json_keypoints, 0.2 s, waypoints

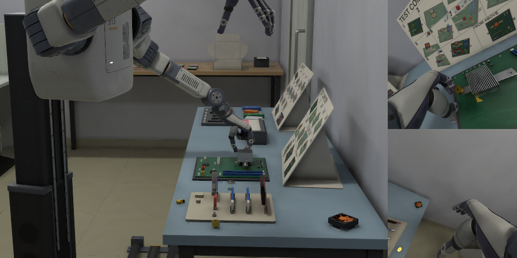R 451 19 1336, 0 0 -100, 100 0 0, 96, tips 15 -12 123, 21 106 124, 4 106 125, -13 107 122, -28 104 102. L 295 724 848, 0 0 -100, -90 -43 0, 23, tips 14 -29 124, 24 -67 125, 6 -66 125, -10 -40 66, -21 -39 60. Base. Camera 748 -1411 1431, -28 93 -23, 96 28 0
{"right": {"points": [450.6, 19.2, 1456.1, 392.6, 19.1, 1336.1, 508.6, 19.1, 1336.2], "thumb": [14.9, -12.0, 123.1], "index": [21.1, 105.6, 124.2], "middle": [3.9, 106.3, 125.3], "ring": [-12.6, 106.7, 121.6], "little": [-28.1, 104.4, 102.2]}, "left": {"points": [294.8, 723.6, 968.1, 275.6, 714.7, 848.1, 314.4, 733.1, 848.2], "thumb": [13.6, -28.6, 123.7], "index": [23.7, -67.1, 125.5], "middle": [6.4, -66.1, 124.8], "ring": [-10.1, -39.9, 66.1], "little": [-21.5, -39.3, 59.9]}, "base": [0.0, 0.0, 0.000]}

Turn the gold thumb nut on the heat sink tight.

{"right": {"points": [450.8, 17.3, 1455.8, 392.9, 17.2, 1335.8, 508.9, 17.3, 1335.8]}, "left": {"points": [303.7, 692.5, 968.1, 284.1, 683.6, 848.1, 323.1, 702.1, 848.1], "thumb": [14.6, -27.6, 124.7], "index": [23.7, -66.1, 125.2], "ring": [-10.2, -39.8, 66.1], "little": [-21.3, -39.4, 60.0]}}
